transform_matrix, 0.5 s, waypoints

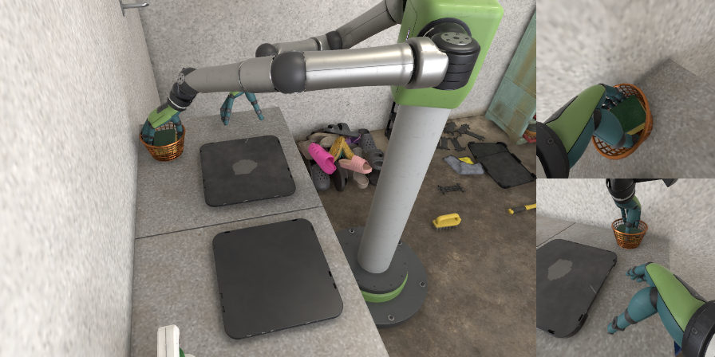R 567 65 47, -20 50 -84, 93 36 -1, 96, tips 15 -12 123, 21 106 124, 4 106 125, -13 107 122, -28 104 102. L 782 203 50, 1 0 -100, -95 -30 -1, 70, tips 15 -5 124, 21 -90 126, 4 -90 125, -12 -90 122, -27 -91 109. Camera 316 1058 763, 12 -71 -70, -99 -16 -1
right matrix: -0.296 0.934 -0.200 0.567 0.789 0.357 0.499 0.065 0.537 -0.010 -0.843 0.047; gripper: 0.096; thumb: 0.015 -0.012 0.123; index: 0.021 0.106 0.124; middle: 0.004 0.106 0.125; ring: -0.013 0.107 0.122; little: -0.028 0.104 0.102
left matrix: 0.299 -0.954 0.007 0.782 -0.954 -0.299 -0.003 0.203 0.005 -0.006 -1.000 0.050; gripper: 0.070; thumb: 0.015 -0.005 0.124; index: 0.021 -0.090 0.126; middle: 0.004 -0.090 0.125; ring: -0.012 -0.090 0.122; little: -0.027 -0.091 0.109

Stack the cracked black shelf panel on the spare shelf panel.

right matrix: -0.298 0.934 -0.199 0.567 0.790 0.358 0.497 0.064 0.536 -0.009 -0.844 0.047; middle: 0.004 0.105 0.126
left matrix: 0.299 -0.954 0.007 0.782 -0.954 -0.299 -0.003 0.203 0.005 -0.006 -1.000 0.073; gripper: 0.069; thumb: 0.014 -0.005 0.124; index: 0.021 -0.089 0.126; middle: 0.004 -0.089 0.125; ring: -0.013 -0.090 0.121; little: -0.028 -0.092 0.109
